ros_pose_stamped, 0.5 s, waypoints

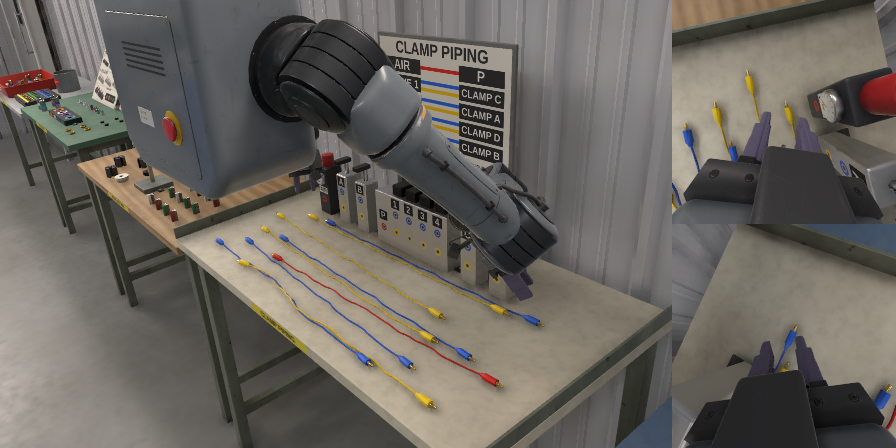R 513 -190 86, 36 -38 -85, -81 -57 -9, 32. L 496 548 117, 19 40 -90, 89 -45 0, 36. Base. Camera -384 -806 774, 53 73 -44, 78 -62 -9
right_pose: {position: {x: 0.5133, y: -0.1901, z: 0.0861}, orientation: {x: 0.848, y: -0.455, z: 0.258, w: 0.083}}
right_gripper: {position: 0.0319}
left_pose: {position: {x: 0.4957, y: 0.5481, z: 0.1169}, orientation: {x: -0.828, y: -0.512, z: -0.193, w: 0.122}}
left_gripper: {position: 0.0355}
base: {forward: 0.0000, left: 0.0000, turn_left: 0.000}

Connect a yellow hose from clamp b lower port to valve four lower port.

right_pose: {position: {x: 0.4910, y: -0.1318, z: 0.0572}, orientation: {x: 0.774, y: -0.556, z: 0.274, w: 0.131}}
left_pose: {position: {x: 0.5092, y: 0.5524, z: 0.0569}, orientation: {x: -0.797, y: -0.547, z: -0.210, w: 0.145}}
base: {forward: 0.0000, left: -0.0001, turn_left: 0.000}
